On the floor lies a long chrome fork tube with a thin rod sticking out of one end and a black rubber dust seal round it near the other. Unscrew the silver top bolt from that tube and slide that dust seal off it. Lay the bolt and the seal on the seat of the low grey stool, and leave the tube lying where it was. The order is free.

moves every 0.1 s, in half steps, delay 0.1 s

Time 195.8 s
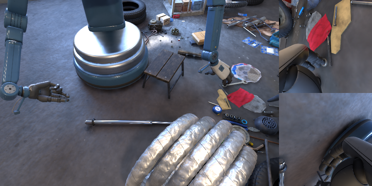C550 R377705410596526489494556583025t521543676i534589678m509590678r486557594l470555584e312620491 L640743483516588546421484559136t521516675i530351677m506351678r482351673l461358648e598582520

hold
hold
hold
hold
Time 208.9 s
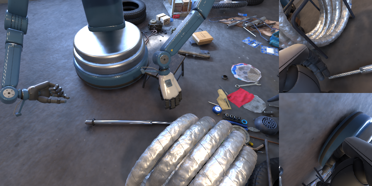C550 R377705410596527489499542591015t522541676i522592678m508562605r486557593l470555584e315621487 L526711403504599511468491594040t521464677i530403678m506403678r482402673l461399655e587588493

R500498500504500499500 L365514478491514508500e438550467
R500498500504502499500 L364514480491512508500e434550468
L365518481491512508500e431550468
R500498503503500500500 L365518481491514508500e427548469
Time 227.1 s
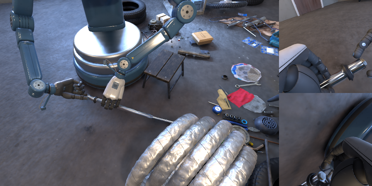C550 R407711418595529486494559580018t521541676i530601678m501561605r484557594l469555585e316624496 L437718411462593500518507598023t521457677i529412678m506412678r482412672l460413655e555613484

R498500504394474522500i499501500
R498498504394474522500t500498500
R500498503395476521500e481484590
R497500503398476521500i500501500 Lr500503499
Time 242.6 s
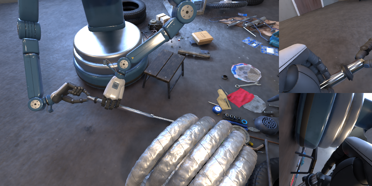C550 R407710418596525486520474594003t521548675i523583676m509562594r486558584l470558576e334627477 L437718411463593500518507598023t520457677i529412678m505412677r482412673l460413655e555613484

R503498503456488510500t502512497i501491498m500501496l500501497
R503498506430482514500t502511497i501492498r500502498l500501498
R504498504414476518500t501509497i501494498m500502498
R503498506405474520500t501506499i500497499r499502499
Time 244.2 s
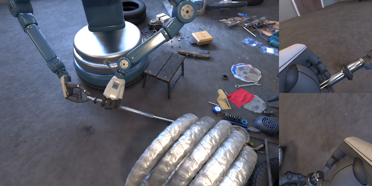C550 R406712419593530479465559428005t522548676i522587677m509562595r486559585l470557577e305617527 L437717411463593499518508598023t521456677i529412678m505412677r482412673l460413655e555613484

R500500497414482515500m500500499r500500499l500500499
R500500497414480515500t500504499m500501497r500501497l500501498
R503500497414478515500t500503499m500501496r500501496l500501497
R503500497416478514500t500501500i501496499r500501497
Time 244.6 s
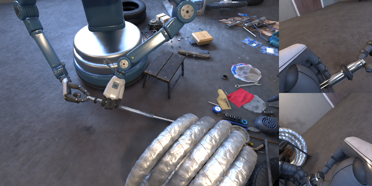C550 R406712418593528476475500403005t521548676i522587678m509563594r486559584l469558576e312622527 L437717411463593500518508598023t520456677i529412678m505412677r482412673l460413655e555613484

R503500497416478514500t500499500i500498499m499500500r500500499l501500500
R503500497420478512500i500499499m500500502r500500502l501500502
R502500496430478512500t500499500m500499504r500499504l501499503
R502500496449484508500i500499500m500499505r500499504l501499503
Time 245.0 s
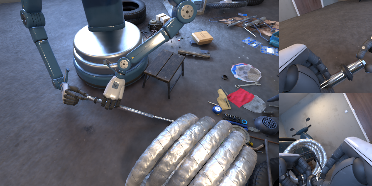C550 R406712418594524475493443418007t521547676i522587677m509563594r486560584l469558576e324629515 L437718411463593500518507598023t520456677i529412678m505412677r482412673l461413655e555613484

R502500496476490503500t500504499i501495499m500500503 L499494501
R503500497494496500500i501494499m500501500r500500499
Rl500501499
Rm500500498
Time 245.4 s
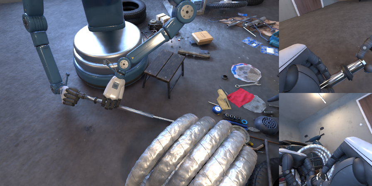C550 R406712418595523477499430429007t521547676i522586678m510563597r486559586l470557578e330631506 L437718411463593500518507598023t520456677i529412678m505412677r482412673l461413655e555613484

R501500499r500500498l500501498
Rm500500498
Rm500500498r499501498
Ri500496499m500500498l501500499 Lt505473491
Rt500503500
Ri500497499
Rt500502500m499500501r500500501l501500501
Rt500501500i500498500
Ri500499500m500500501r500500501l500500501
Rt500499500i500499500m501500499r500500499l500500499
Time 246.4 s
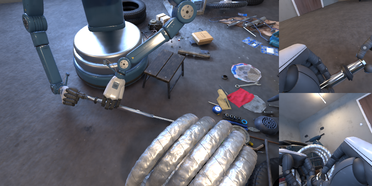C550 R406712418595523477499430429007t521546676i522587678m509563594r486559584l469558576e330631505 L437718411463593500518507598023t521456677i529412678m505412677r482412673l460413655e555613484

Ri500500499
Rt500499500i500501500
Rt500499500
Rt500497500i499503500
Rt500494500i499506500m499500503r500499503l500500502
Rt500493500i499507500m499501505r500498507l500499502
Rt501496500i500504500m499500506l500499502
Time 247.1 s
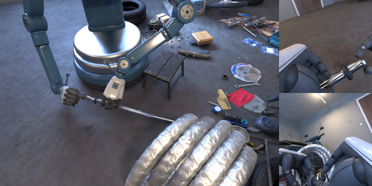C550 R406712417595523477499430428013t521542677i521591678m510563594r486559584l469558576e330631505 L437718411463593500518507598023t521456677i529412678m505412677r482412673l460413655e555613484

Rt500499500m499501505r500499506l501497505
Ri500499500m500500503
Rt500501500m500500503r500500503l501498504
Rm500500503r500500502l501500503
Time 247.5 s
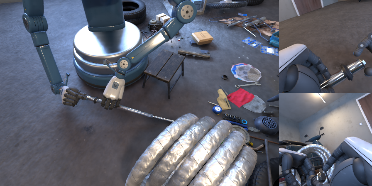C550 R406712417595523477499430428020t521538677i522595678m509563600r486557592l469555581e330631505 L437718411463593500518507598023t521456677i529412678m505412677r482412673l460413655e555613484

R500498500504500499500m500500503
R500498500526506496500m500500503
R500498503550514490500l500501501
R500496506569520487500m500499502
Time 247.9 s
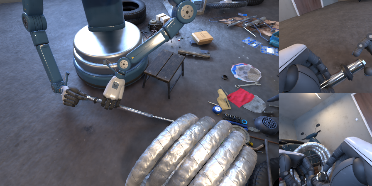C550 R407712417595523478496440420019t521539677i521595678m509562604r486557594l470555584e329631507 L437718411463593500518507598023t521456677i529412678m505412677r482412673l461413655e555613484

R500496506580524485500
R498496504584526484500
R498496504584526486500
R500494503584526486500
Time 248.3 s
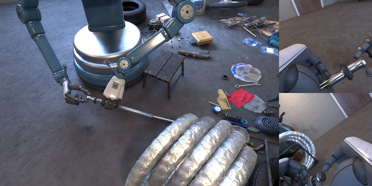C550 R407713418594525477477495403018t521539677i521595678m509562606r486557594l470555585e316625522 L437718411463593500518507598023t521456677i529412678m505412677r482412673l460413655e555613484

R500494503584526486500
R501494504583524485500 Lt506473491m501510496
R501494504583524485500e479484503
R500494503586522485500e480488480
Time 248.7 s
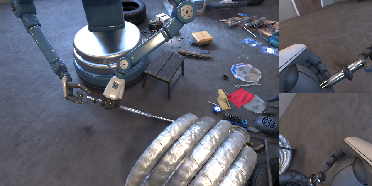C550 R407712418593528477464555425018t521539677i521594678m509562606r486557594l470555585e308619529 L437718411463593500518507598023t521456677i529412678m506412677r482412673l461413655e555613484

R500494500589522485500
R501492499594524483500e481496431
R501496499600524480500
R499496496605524479500
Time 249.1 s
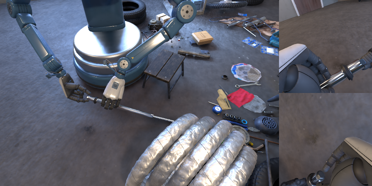C550 R407712419592531478465593484018t521539677i521594678m509562606r486557594l470555585e305617524 L437718411463593500518507598023t521456677i529412678m506412677r482412673l460413655e555613484

R502494496606524478500
R499494493606524478500
R500494492606522478500
R499496490605522476500
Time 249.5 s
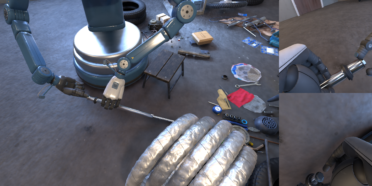C550 R407711419593531481486578561018t521539677i521594678m509562606r486557594l470555585e307619506 L437718411463593500518507598023t521456677i529412678m506412677r482412673l460413655e555613484

R499496490603524477500
R500498492600524477500
R502500490595524480500
R500502492583522482500
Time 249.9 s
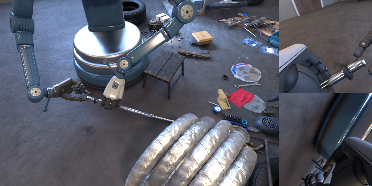C550 R407710419595527485511516598018t521539677i521594678m509562606r486557594l470555585e321624488 L437718411463593500518507598023t521456677i529412678m506412677r482412673l460413655e555613484

R500502494567518485500
R503502497540510491500
hold
hold
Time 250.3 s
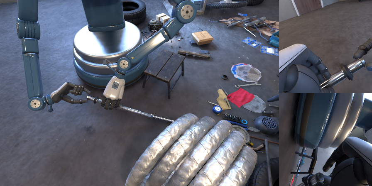C550 R407710418596525486521473594018t521539677i521594678m509562606r486557594l470555585e333627478 L437718411463593500518507598023t521456677i529412678m506412677r482412673l460413655e555613484

hold
Rt500501500i500498500
Rt500505500i500495500
Ri500494500
Rt500505500i500495500
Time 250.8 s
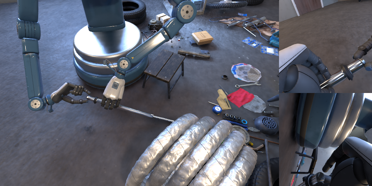C550 R407710418596525486521474594014t521541677i522592678m509562606r486557594l470555585e334627477 L437718411463593500518507598023t521456677i529412678m506412677r482412673l460413655e555613484

Rt501504499i501495499m499500499r500500499
Rt501512496i502489496m500500496r500500496l501501497
Rt501508497i501493497m500499495l501501496
Rm500500495r500500496
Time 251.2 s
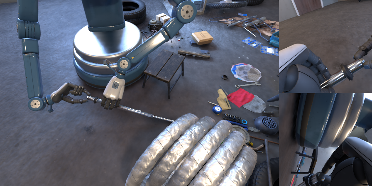C550 R407710418596525486521474594007t521545676i523585677m509562603r486557591l470556583e334627477 L437718411463593500518507598023t521456677i529412678m506412677r482412673l461413655e555613484

R501498501t501501500i499502500m500500495r500500496l500500497
Rr500501497l500501497
R501498501497500500500i500501500l500500498
R503498503477494504500m500500501r500501500l501500500
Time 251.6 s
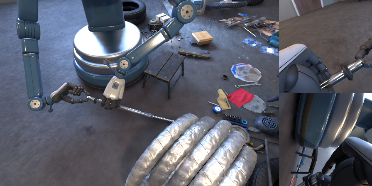C550 R407710418596525486521474594006t521546675i522585676m509562598r486557587l470557579e333627477 L437718411463593500518507598023t521456677i529412678m506412677r482412673l460413655e555613484

R503498503453486510500i500500501r500501501
R503498503428480516500l500500501
R503498506413476519500i500499500
R503496506403472520500t500503500i500497499m500500501
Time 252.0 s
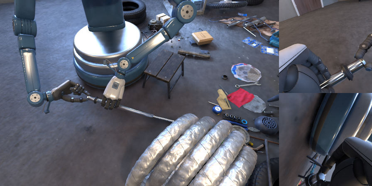C550 R407711418595527486511515598007t522546675i522586677m509562599r486558588l470557579e326626483 L437718411463593500518507598023t522456677i529412678m506412677r482412672l460413655e555613484

R501496504398472521500
R501498504395472521500
R503500506394472522500
R501500504394474522500e451474584
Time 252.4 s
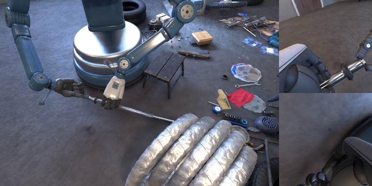C550 R406711419594530485485578561006t523546676i522585677m509562599r486558588l469557579e311621499 L437718411463593500518507598023t522456677i529412678m506412677r482412672l460413655e555613485

R501500504394474522500t498503499
R503500503394474522500
R501500501393476521500m500500499 Lt504472491m501509497
R500500500397478520500i500497500
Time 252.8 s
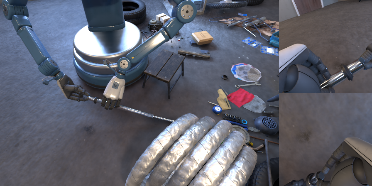C550 R406712419593531482466593485006t522547676i522586677m509562599r486558588l469557579e303616515 L437718411463593500518507598023t522456677i529412678m506412677r482412672l460413655e555613485

R500500500404478519500t500501500
R501500499408480518500i501496499
R501502499410482516500t501501500i501497499
R501502499413482514500t501503500i501495499m499501499r499500499l501500499
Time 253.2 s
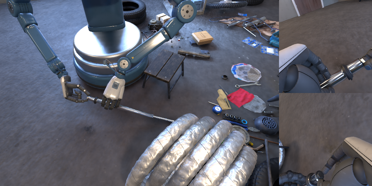C550 R406712418593530479465554424004t521548675i522586677m510561598r486558588l469557579e305616527 L437717411463593499518508598023t522456677i529411678m506412678r482412673l460413655e555613484

R500500497414480515500t501504499i501494499m499501498r499501497l501500498e551534497
R502500496414480515500t501504499i501492498m500501497r500501496l500501497
R503500497416480514500t500504499m500500496r500501496l500501497
R503498497416478514500t501502500i501494499m500500496r500501496l500501497
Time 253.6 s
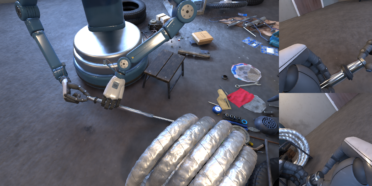C550 R406712418593528476477494403003t521550675i522585678m509563596r486559585l469558577e314622527 L437717411463593500518508598023t522456677i529411678m506412678r482412673l460413655e555613484

R503498497416476514500t501500500i500496499m500501496
R503498497423478513500t501499501i500498500m500500499r500501500l501500500
R506498497436480509500t501499500m500500502r500500502l501499502
R504498499461486505500t501499501i500499500m500499505r500499504l501499503
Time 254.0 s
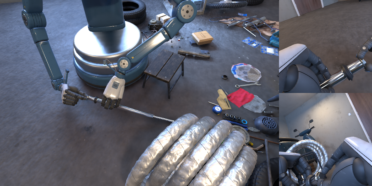C550 R405712418594524475495439421005t520548676i522586678m509563592r486560583l469558575e326630514 L437717411463593500518507598023t522456677i529412678m506412678r482412673l461413655e555613484

R503498497484492501500m500499505r500498504l501499504
R504500499t502499500i500499499m500499505r500499504
Rm500500504r500499504l500499503
Rt501500500i500499500r500500502
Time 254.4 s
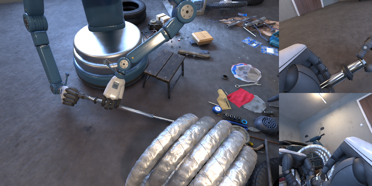C550 R406712418595523477500430429007t521546676i522587678m509562598r486558588l470557579e331631506 L437718411463593500518507598023t522456677i529411678m506412678r482412673l460413655e555613484

Rt500501500i500499500m500500499r500500499l500500499
Rt499501500i500500501m500500497
Rt499500500r500500498
Ri500501500m500500499
Rt500499500i500501499
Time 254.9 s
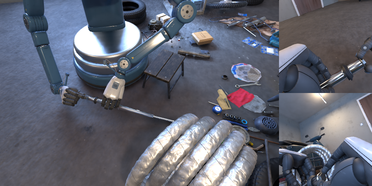C550 R406712418595522477500430429008t520545676i522588679m510562597r486558587l469556579e331631506 L437718411463593500518507598023t522456677i529411678m506412678r482412673l460413655e555613484

Rt500497500i500503499
Rt500493500i499508499m500500502r500500502l501500501
Rt501492500i499509500m499500503r500500503l500500502
Rt501496500i499505500m499499505l500500502
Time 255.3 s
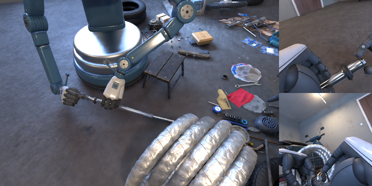C550 R406712417595522477500430428016t520540677i522593678m510562599r486558588l470556579e331631506 L437718411463593500518507598023t522456677i529411678m506412678r482412673l461413655e555613484

Rt501500500i500500501m499499505r500500503l500500502
Ri500498500m500500503r500500503l500500502
R500498500503502500500m500501503l500500502
R500498500523508496500r500499502l501500502
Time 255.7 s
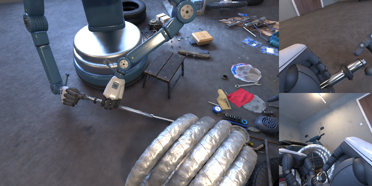C550 R406712417595522477499430428018t521538676i522595678m509561603r486558592l469556582e331631506 L437718411463593500518507598023t522456677i529411678m506412678r482412673l460413655e555613484

R501500501549514491500
R501498504569520487500l501499501
R498496504580524485500l500499501
R497496505584526484500 Lt503473491m500510496
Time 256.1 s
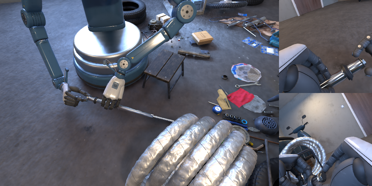C550 R407712417594524477487463408018t521539676i522595678m509562605r486557593l470556584e324629516 L437718411463593500518507598023t522456677i529411678m506412678r482412673l461413655e555613484

R498496504583526485500
R498496504583526485500
R498494504584524486500
R501494504584524486500
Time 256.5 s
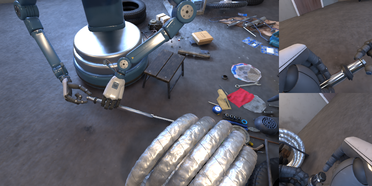C550 R406712418593526476469525408018t521539677i522595678m509562605r486557593l470555585e312621528 L437718411463593500518507598023t522456677i529411678m506412678r482412673l460413655e555613484

R503494503586524485500
R501496504587524484500
R501494501590522484500e473490452
R501494499597524483500
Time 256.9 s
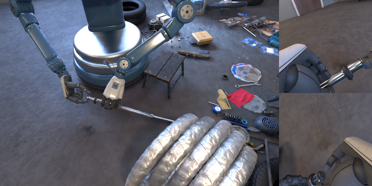C550 R406712419593529477463578449018t521539677i522595678m509562605r486557593l470555585e306617529 L437718411463593500518507598023t522456677i529411678m506412678r482412673l460413655e555613484

R500494497603524480500e483496406
R501494499605524479500
R500494494605524479500
R499494493606524478500
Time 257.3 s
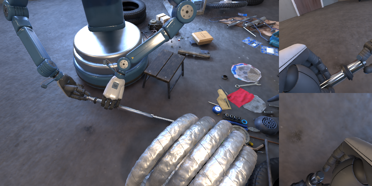C550 R407712420593531480474593524018t521539677i522595678m509562605r486557593l470555585e304617514 L437718411463593500518507598023t522456677i529411678m506412678r482412673l460413655e555613484

R499494490605524476500
R499496490605524476500
R500498492603524477500
R500498492600524477500
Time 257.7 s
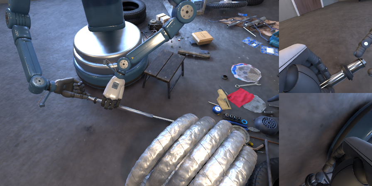C550 R407711419594530483499550586018t521539677i522595678m509562605r486557593l470555585e313622496 L437718411463593500518507598023t522456677i529411678m506412678r482412673l460413655e555613484

R500500492596524479500
R500502492582520481500
R502502493566516484500
R502502496540510491500
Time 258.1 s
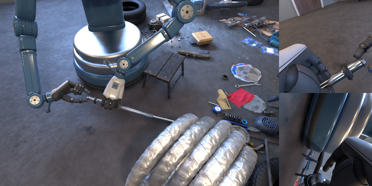C550 R406710418596525486518486597018t521539677i522595678m509562605r486557593l470555585e328626481 L437718411463593500518507598023t522456677i529411678m506412678r482412673l461413655e555613484

R503502497
R501502499501502501500
hold
Rt501501500i500499500
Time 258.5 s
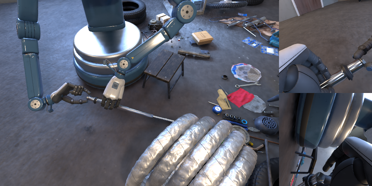C550 R407710418596525486521474594018t521539677i522595678m509562605r486557593l470555585e334627477 L437718411463593500518507598023t522456677i529411678m506412678r482412673l460413655e555613484

Rt500505500i500496500
Ri500495500m499500500
Rt500504500
Rt500501500i500499500
Rt501509498i502492498m500500498r500501498l501500498
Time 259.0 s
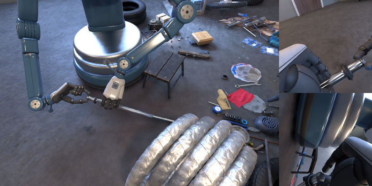C550 R407711417596525485521474594013t521542677i522591678m508561605r486557593l470555585e333627477 L437718411463593500518507598023t522456677i529411678m506412678r482412673l460413655e555613484

Rt502518495i503483495m500500495r500500496l501501496
Rt502524492i504478492r500500496
Rt502517495i502486495m500500495r499500496l501501496
R503498503i501486496m500500496r499500496l501501497
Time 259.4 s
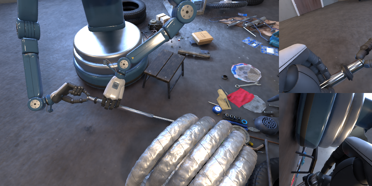C550 R406710417596525485521474594002t521550675i524584676m508562600r486557589l470556581e333627477 L437718411463593500518507598023t521456677i529411678m506412678r482412673l460413655e555613485

Rt503514496i501486495m500500496r500500496l500501497
Rt503516495i501485495m501500496r500501496l500501497
R501498501497498500500t503514496i501488496m501500496r500501496l500501497
R501498501477492504500t503511497i501491497m500500496r500501496l500501497
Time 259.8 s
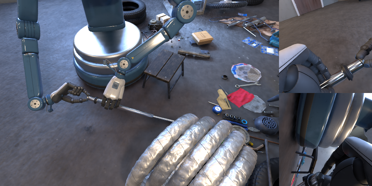C550 R406710417596525485521474594002t520549675i523583676m509562595r486557585l470558577e333627477 L437718411463593500518507598023t521456677i529411678m506412678r482412673l460413655e555613485

R503498503451486511500t503509498i501493498m500500496r500501497l500501497
R504498504428480516500t502507499i500494499m500501497r500501497l500501497
R503498506413476519500t502505499i500496499m500501497r499502498
R503498506403472520500t501504499i500497499m500502498e423476561
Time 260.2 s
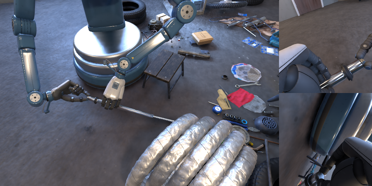C550 R407711418595527486511515598003t522549676i522584677m509562590r486558580l469559573e325625483 L437718411463593500518507598023t521456677i529411678m506412678r482412673l461413655e555613485

R503498506398472521500t501502500i500499500m500501499r499502499
R501498504395472521500t500501500i500501500m500500502r500501501l501499501
R501498504394472522500t500499500i500501500m500499504r500500503l501499503
R503500503394472522500t499499500i500501500m500499506r500499505l501498504
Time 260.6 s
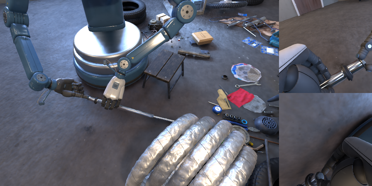C550 R406711419594530485485578561005t522548676i522585677m509563590r486560580l469559573e310620498 L437718411463593500518507598023t521456677i529411678m506412678r482412673l460413655e555613485

R503500503394474522500t499499500m500499506r500499505l501498505
R500500500394476522500t499502500i500498500r500499504
R500498500393476521500t500505499i501495499m500500501r500500501l501500501
R500498500397476520500m500501498r500501498l500501498
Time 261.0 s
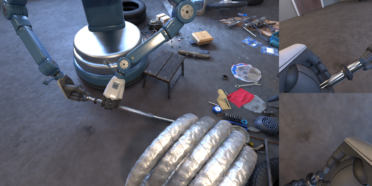C550 R406712419593531482466593485007t522547676i522587678m510562596r486559586l470556578e302616515 L437718411463593500518508598023t521456677i529411678m506412678r482412673l460413655e555613484

R499500499401478519500t500503499m500501497r500501497
R499500496407482516500t499499500i500497499
R500500497411482515500i500498500m499500501r500499500l501500501
R502500496413482516500t500498501i500499500m499499503r500499502l501499502
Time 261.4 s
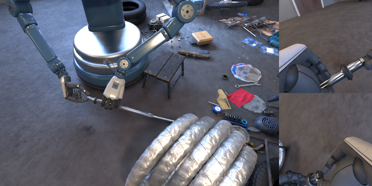C550 R406712418593530479465555424004t521549676i522586678m510563594r486560584l469557576e304616527 L437717411463593499518508598023t521456677i529411678m506412678r482412673l460413655e555613484

R502500496414482515500m500499504r500499503l501499503e558536505
R503500497416480514500t500497501i500501500m500497507r500496506l501497505
R501500499416478514500r500497505
R501502499414478515500t501498500i499500500m500499505r500498504l500499503 Lt503473491m500511495
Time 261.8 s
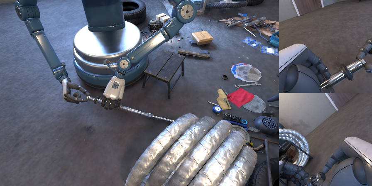C550 R406712418593527477477494403007t521546677i522588678m509560600r486556589l470555581e314622527 L437718411463593500518507598023t521456677i529411678m506412678r482412673l460413655e555613484

R500502497416478514500i500499500r500501502l500500502
R500502494424478511500i500498500m500501502r500501502l500501502
R500500494436480512500m499501502r500501502
R499500496460488506500i500498499m499501502l500501501
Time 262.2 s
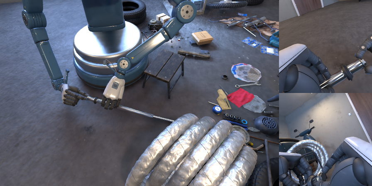C550 R406712418594524476495439421009t522544677i522589679m509560604r486556592l470555584e326630514 L437718411463593500518507598023t521456677i529411678m505412678r482412673l461413655e555613484

Rt499501500i500498499m500502502
R500500497499498499500m500501501
hold
Rt499502500
